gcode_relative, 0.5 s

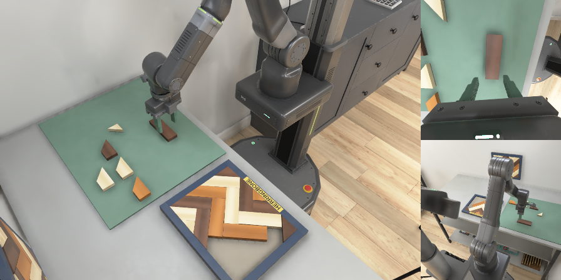R 514 -88 75, 0 1 -100, -99 -15 0, 55. Base. Camera 889 605 855, -42 -52 -74, -78 63 0

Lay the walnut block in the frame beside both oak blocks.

G91 G1 X-3.2 Y-34.7 Z-13.1 A0.0 B-0.1 C-6.9 S55.3
